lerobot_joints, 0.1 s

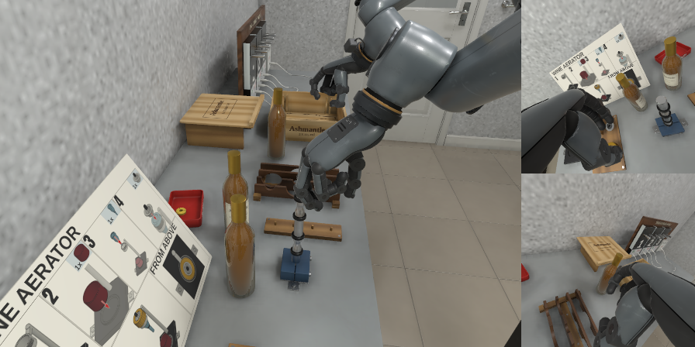R joints 80 124 -99 133 -128 58 -68, 411 -424 266, 23 12 -96, 44 -90 -1, 23, tips 17 19 108, 26 74 109, 6 44 75, -13 40 66. L joints 109 47 -107 128 69 -68 119, 469 -11 285, -16 -2 -99, -97 -16 16, 38, tips 17 -20 124, 26 -74 124, 6 -74 125, -13 -41 67. Torso joints 791. Camera 586 443 616, -1 -84 -54, -100 1 1
{"right_j1.pos": 79.6, "right_j2.pos": 123.8, "right_j3.pos": -98.9, "right_j4.pos": 133.2, "right_j5.pos": -127.7, "right_j6.pos": 57.7, "right_j7.pos": -67.7, "right_grip.pos": 24, "right_thumb_x.pos": 17.3, "right_thumb_y.pos": 18.7, "right_thumb_z.pos": 107.7, "right_index_x.pos": 26.4, "right_index_y.pos": 73.6, "right_index_z.pos": 109.3, "right_middle_x.pos": 5.6, "right_middle_y.pos": 43.6, "right_middle_z.pos": 74.6, "right_ring_x.pos": -13.1, "right_ring_y.pos": 40.2, "right_ring_z.pos": 66.5, "left_j1.pos": 109.3, "left_j2.pos": 46.7, "left_j3.pos": -106.9, "left_j4.pos": 128.2, "left_j5.pos": 68.6, "left_j6.pos": -67.8, "left_j7.pos": 118.6, "left_grip.pos": 39, "left_thumb_x.pos": 17.0, "left_thumb_y.pos": -19.8, "left_thumb_z.pos": 123.6, "left_index_x.pos": 26.0, "left_index_y.pos": -74.0, "left_index_z.pos": 124.5, "left_middle_x.pos": 5.6, "left_middle_y.pos": -73.8, "left_middle_z.pos": 124.6, "left_ring_x.pos": -13.1, "left_ring_y.pos": -40.6, "left_ring_z.pos": 67.0, "t1.pos": 790.9}

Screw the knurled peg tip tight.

{"right_j1.pos": 79.6, "right_j2.pos": 123.8, "right_j3.pos": -99.0, "right_j4.pos": 133.0, "right_j5.pos": -127.6, "right_j6.pos": 57.6, "right_j7.pos": -67.8, "right_grip.pos": 24, "right_thumb_x.pos": 17.3, "right_thumb_y.pos": 18.7, "right_thumb_z.pos": 107.6, "right_index_x.pos": 26.2, "right_index_y.pos": 73.5, "right_index_z.pos": 109.3, "right_middle_x.pos": 5.6, "right_middle_y.pos": 43.7, "right_middle_z.pos": 74.7, "right_ring_x.pos": -13.3, "right_ring_y.pos": 40.0, "right_ring_z.pos": 66.0, "left_j1.pos": 107.7, "left_j2.pos": 48.9, "left_j3.pos": -109.2, "left_j4.pos": 130.6, "left_j5.pos": 65.0, "left_j6.pos": -67.2, "left_j7.pos": 119.6, "left_grip.pos": 39, "left_thumb_x.pos": 16.9, "left_thumb_y.pos": -19.9, "left_thumb_z.pos": 123.6, "left_index_x.pos": 26.0, "left_index_y.pos": -74.1, "left_index_z.pos": 124.4, "left_middle_x.pos": 5.6, "left_middle_y.pos": -73.9, "left_middle_z.pos": 124.5, "left_ring_x.pos": -13.2, "left_ring_y.pos": -40.6, "left_ring_z.pos": 67.1, "t1.pos": 790.6}
